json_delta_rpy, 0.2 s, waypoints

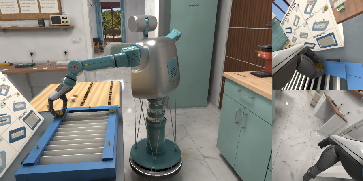R 261 -395 795, -8 0 -100, 100 0 -8, 96, tips 15 -12 123, 21 106 124, 4 106 125. L 106 802 950, -1 0 -100, -18 -98 0, 20, tips 15 -28 124, 21 -64 126, 4 -61 125. Base. Camera -653 1304 1340, 51 -79 -33, -84 -54 -2

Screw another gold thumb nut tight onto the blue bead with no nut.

{"right": {"position": {"x": 0.3, "y": 0.0, "z": 0.1}}, "left": {"position": {"x": 0.1, "y": -0.1, "z": 0.0}, "rotation": {"roll": -0.3, "pitch": -0.4, "yaw": -21.0}, "grip": 0.03, "thumb": {"thumb_x": 2.0, "thumb_y": -19.0, "thumb_z": -6.0}, "index": {"index_x": -1.0, "index_y": 14.0, "index_z": -5.0}, "middle": {"middle_x": 0.0, "middle_y": 6.0, "middle_z": -3.0}}, "base": {"forward": -0.2, "left": 0.0, "turn_left": 0.0}}
